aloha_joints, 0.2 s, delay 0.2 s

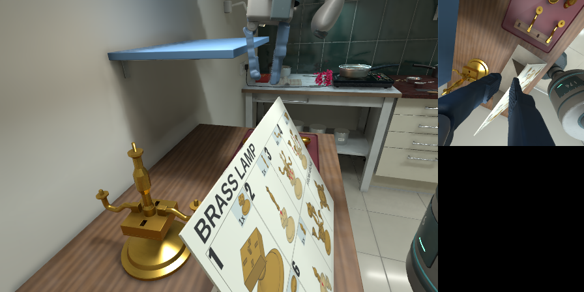R joints -2 12 110 14 59 -121, 495 66 313, 1 20 -98, -90 -42 -9, 20. Torso joints 253. Base. Camera 300 524 412, 53 -72 -45, -82 -57 -5
[-0.031, 0.205, 1.913, 0.242, 1.023, -2.115, 0.22, 0.253, 0.000, 0.000, 0.000]

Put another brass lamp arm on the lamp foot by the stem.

[0.137, 0.279, 1.920, 0.199, 0.958, -2.174, 0.22, 0.253, 0.000, 0.000, 0.000]
